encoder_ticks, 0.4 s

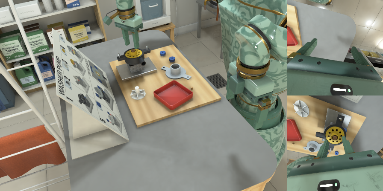R joints 126 29 -105 87 -103 107 -10, 555 -152 146, -1 0 -100, 50 -86 -1, 43. L joints 154 77 -120 122 155 -127 89, 392 365 169, 0 0 -100, 0 100 0, 110. Torso joints 229. Base. Camera 736 750 658, -16 -74 -66, -94 31 -11
3487,2383,852,3034,872,3269,1931,43,3799,2925,685,3437,3807,606,3061,110,229,0,0,2048

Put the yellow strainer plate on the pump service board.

3475,2383,852,3038,867,3257,1940,43,3799,2924,685,3436,3807,606,3061,110,229,0,0,2048
